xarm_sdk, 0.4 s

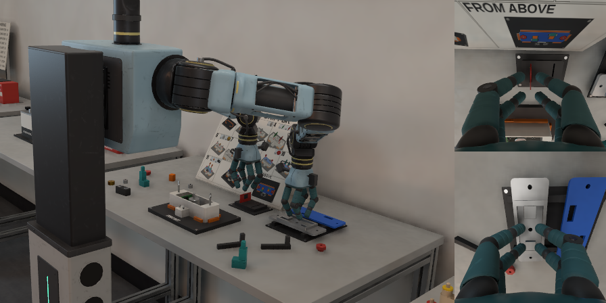R 499 -180 874, 0 0 -100, 100 1 0, 14, tips 19 -15 131, 19 15 131, -19 15 131, -19 -15 131. L 521 59 891, -1 0 -100, 1 -100 0, 15, tips 18 16 131, 19 -16 131, -19 -15 131, -19 16 131. Base. Camera -663 -1141 1422, 66 71 -25, 74 -67 4
right.set_servo_cartesian([499.2, -180.3, 874.2, -179.9, -0.1, 90.3])
right.set_gripper_position(107)
right.move_thumb(18.7, -14.9, 130.9)
right.move_index(18.6, 15.3, 130.6)
right.move_middle(-18.6, 15.2, 130.7)
right.move_ring(-18.6, -15.3, 130.8)
left.set_servo_cartesian([521.3, 59.1, 890.8, 180.0, 0.3, 0.6])
left.set_gripper_position(118)
left.move_thumb(18.5, 15.9, 130.9)
left.move_index(18.6, -15.8, 131.1)
left.move_middle(-18.6, -15.2, 130.7)
left.move_ring(-18.6, 15.8, 131.2)
base.move(0.0, 0.0, 0.0)

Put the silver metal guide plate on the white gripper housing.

right.set_servo_cartesian([499.2, -180.4, 874.2, -179.9, -0.1, 90.3])
right.set_gripper_position(108)
right.move_index(18.6, 15.9, 130.7)
right.move_middle(-18.6, 15.6, 130.6)
right.move_ring(-18.6, -15.7, 130.7)
left.set_servo_cartesian([521.9, 57.8, 870.8, 179.9, 0.3, 0.6])
left.set_gripper_position(119)
left.move_thumb(18.5, 16.5, 130.8)
left.move_index(18.6, -15.8, 130.7)
left.move_middle(-18.6, -15.5, 130.8)
left.move_ring(-18.6, 16.5, 130.9)
base.move(-0.2, 0.1, 0.0)
